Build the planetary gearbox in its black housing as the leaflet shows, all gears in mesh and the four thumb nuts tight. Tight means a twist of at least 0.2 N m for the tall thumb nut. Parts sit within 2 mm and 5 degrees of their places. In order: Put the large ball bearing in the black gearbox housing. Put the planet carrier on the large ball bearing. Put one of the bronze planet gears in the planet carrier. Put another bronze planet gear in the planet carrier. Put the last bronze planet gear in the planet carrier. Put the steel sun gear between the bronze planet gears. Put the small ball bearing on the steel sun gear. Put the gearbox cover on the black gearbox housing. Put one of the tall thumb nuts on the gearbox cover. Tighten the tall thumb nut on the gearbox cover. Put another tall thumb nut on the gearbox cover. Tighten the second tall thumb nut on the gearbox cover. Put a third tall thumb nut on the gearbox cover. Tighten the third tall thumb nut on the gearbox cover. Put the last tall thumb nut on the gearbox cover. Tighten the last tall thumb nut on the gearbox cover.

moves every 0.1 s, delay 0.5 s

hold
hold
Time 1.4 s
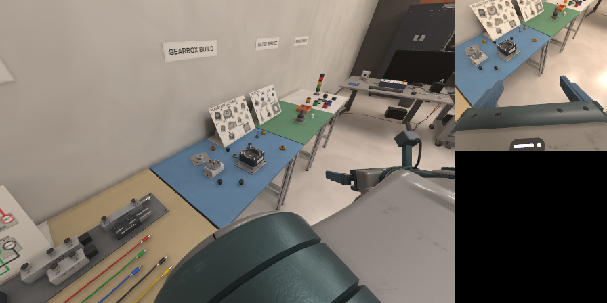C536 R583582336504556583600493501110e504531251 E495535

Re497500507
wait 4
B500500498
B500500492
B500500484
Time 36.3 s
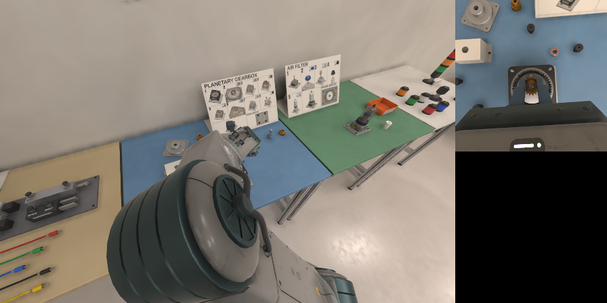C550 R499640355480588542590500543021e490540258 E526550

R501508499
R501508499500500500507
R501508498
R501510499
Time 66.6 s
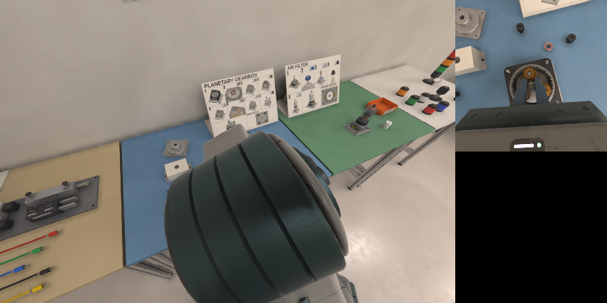C550 R500643353487587548597500525014e502533259 E526550

R500495500
R500486500
R502481508498500499527
R505487523493501498500e478515512
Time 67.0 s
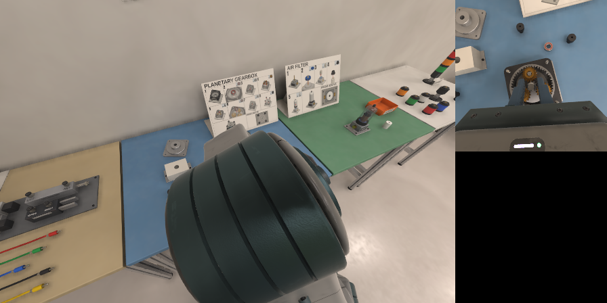C550 R500643353487587548597500525023e502533259 E526550

R509498540488501497500
R513509551485502496500
R515515554484502496500
R514518554484501496500
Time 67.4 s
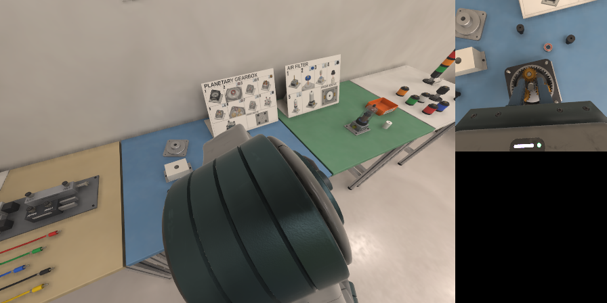C550 R500640353487587548597500525023e502532257 E526550

R512522547485501497500
R509529535489501498500
R505535521493500499500e504530536
R502539510
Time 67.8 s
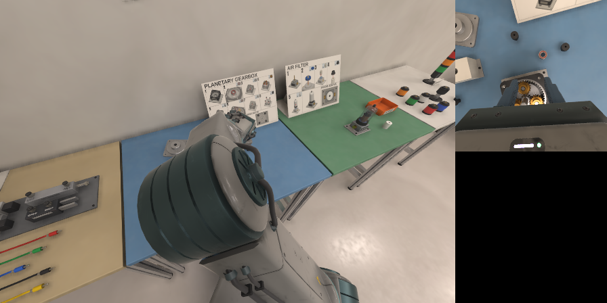C550 R504639369492594533597500523050e489547277 E526550

R501536504500500500500
R500527500
R500515500
hold
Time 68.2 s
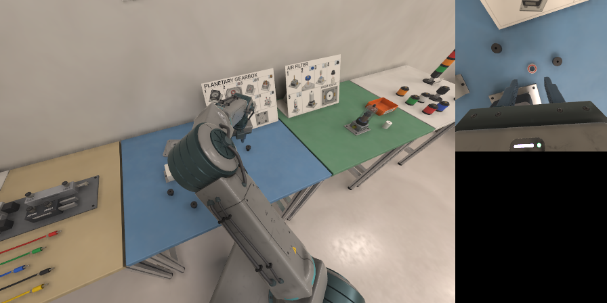C551 R508648385497599516598500522050e488561295 E526550

R500501500
hold
hold
R499508500500500500494
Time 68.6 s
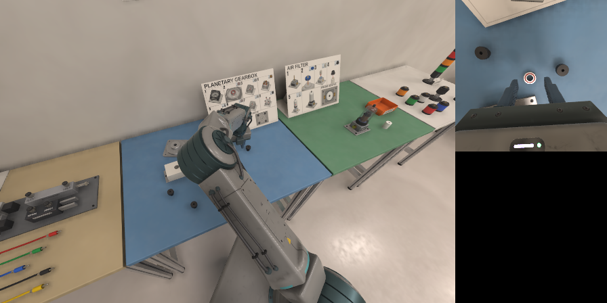C550 R509662388497599513597500522050e488570302 E526550

R498517501
R498524501
R499522501
R500514500
hold
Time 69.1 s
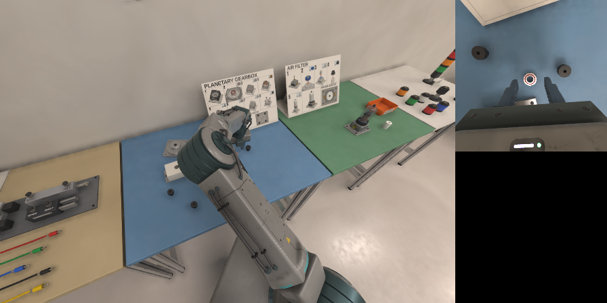C550 R508664388497599514597500522049e487571303 E526550

hold
hold
R500499500500500500460
R500500500500500500460
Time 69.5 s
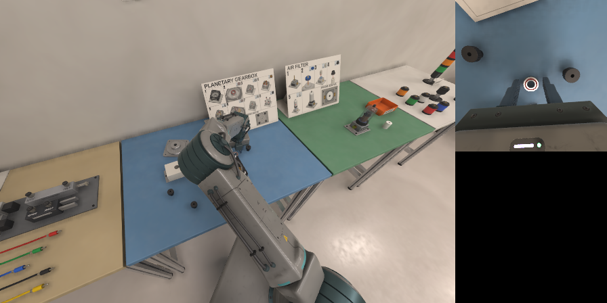C550 R508671388497599513597500522044e487575305 E526550

R500500500500500500468
hold
R500497500
R500491500
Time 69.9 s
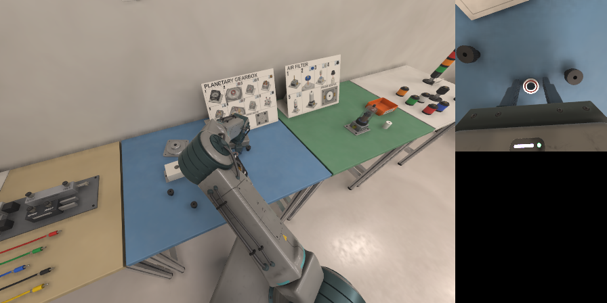C550 R508673388497599513598500522032e486575305 E526550

R500481500e504488495
R500470500
R500461498
R499457495
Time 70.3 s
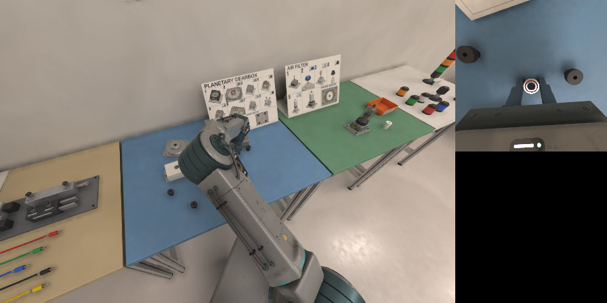C550 R508673388497599513598500522030e486575305 E526550

R499456489500499500500
R498457480500497500500
R497459469500496500500e503466467
R496461460500495500500e504463460
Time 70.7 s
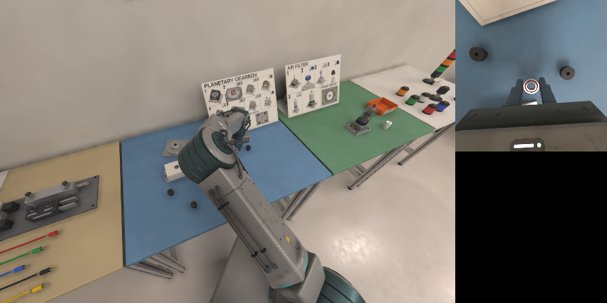C550 R508664388497599514598500522030e487571303 E526550

R495467453499495500500e505464455
R494476449499494500500e506467452
R494488446499494500500e507471452
R494497446499493500500e508475454
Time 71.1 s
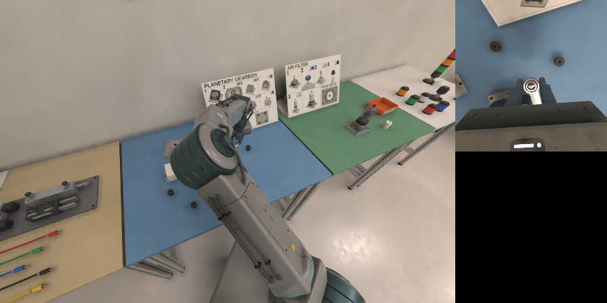C550 R507646382497599514597500525030e488562295 E526550

R495503453499494499500e508481462
R496504467500496499500
R498503481500498500500
hold
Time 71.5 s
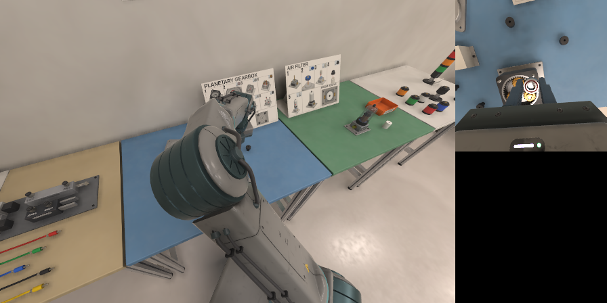C550 R505634364495599514595500532030e490547277 E526550

hold
hold
hold
R496500508
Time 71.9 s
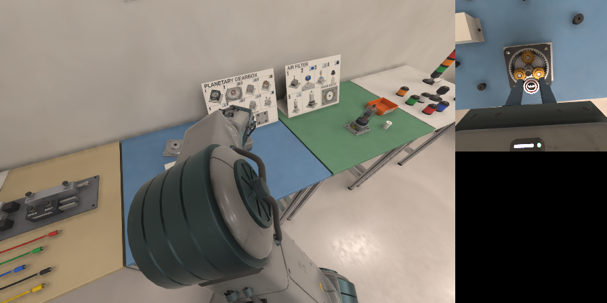C550 R503635347495599513592500538030e493539262 E526550

R493500515
R492502517
R494503512
R497505506
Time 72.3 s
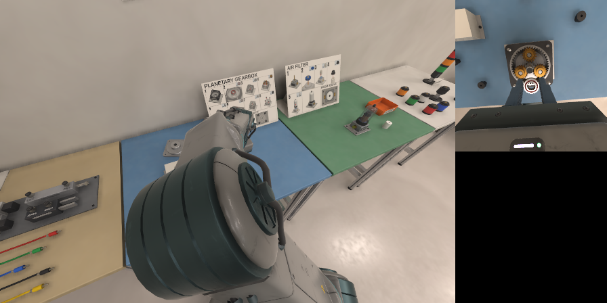C550 R503635346494599513592500539030e494538260 E526550

R499506503
R500506501
R501505500
R501506499
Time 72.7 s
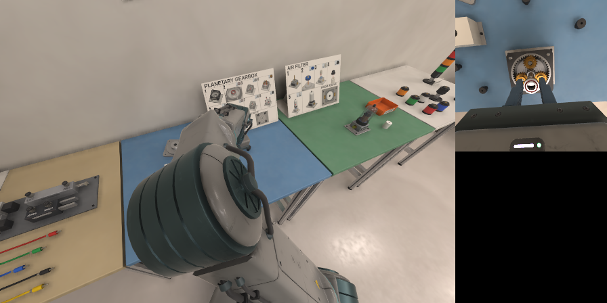C550 R500636351494599513592500539030e491540264 E526550

R500508499
R500512500
R500516500
R501519500
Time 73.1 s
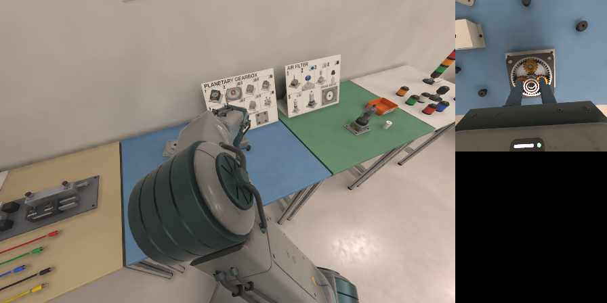C550 R500638352494599513592500539030e490542266 E526550

R500519500
R500513500
hold
hold
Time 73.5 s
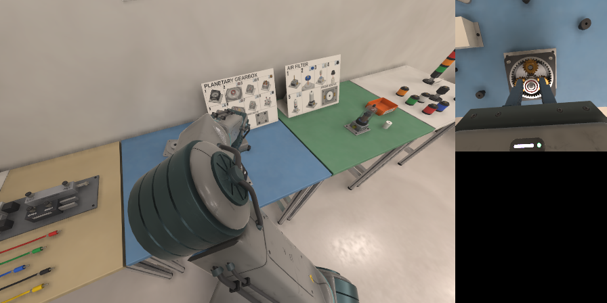C550 R500642352494599513592500539030e489543267 E526550

R500500500500500500510
hold
hold
hold
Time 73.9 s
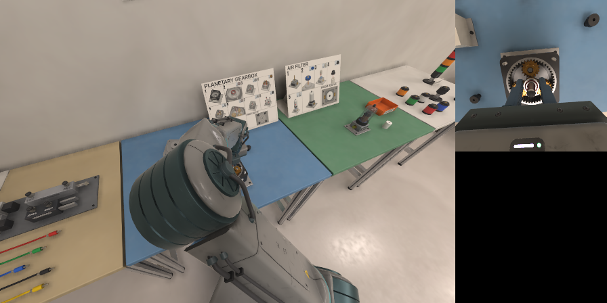C550 R500648352494599513592500539030e487546270 E526550

R500499500
R500493500e504496498
R500486500e506493495
R498475502e507491491
R492471505501500500526
R479480513504499501500
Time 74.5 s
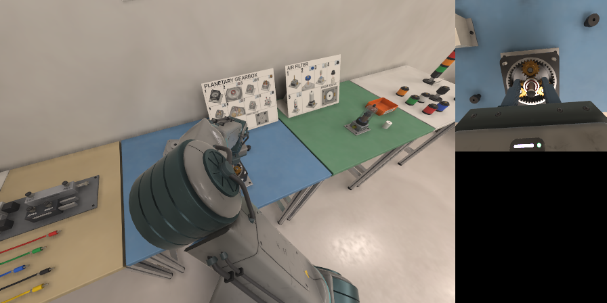C550 R500648352494599513592500539040e487546270 E526550

R465495521506498502500
R454509529507498503500
R448514533508498504500e482521514
R446517533509498505500e483523515
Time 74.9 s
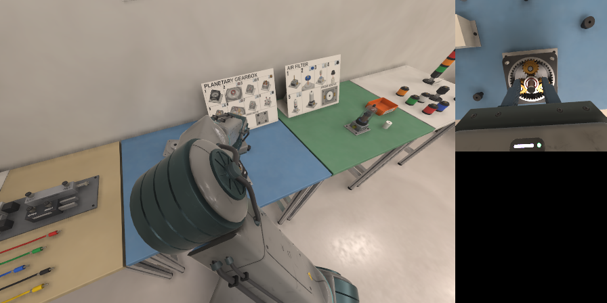C550 R499643352494599513592500539040e489544268 E526550

R446517533510498505500e482525515
R446518534510498505500e481528515
R445517534509498505500e482530516
R445517534509498505500e484532517
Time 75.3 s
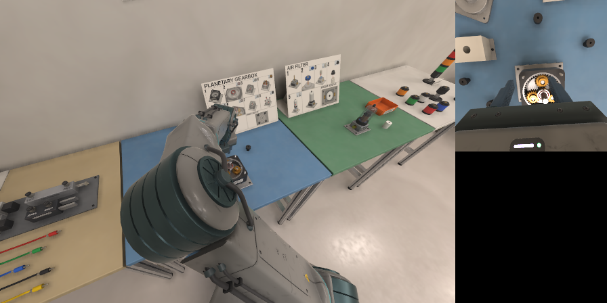C550 R487639360492598520591500540066e485547268 E526550

R446517533509497505500e484535516
R448516532509498505500e481541514
R452515530509498504500e483541513
R462511523507498503500e490531511
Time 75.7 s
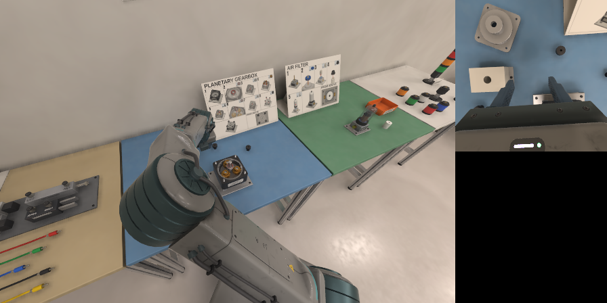C550 R465646373485594531590500543066e478557274 E526550

R476507515505499503500e496519509
R489502508
hold
hold
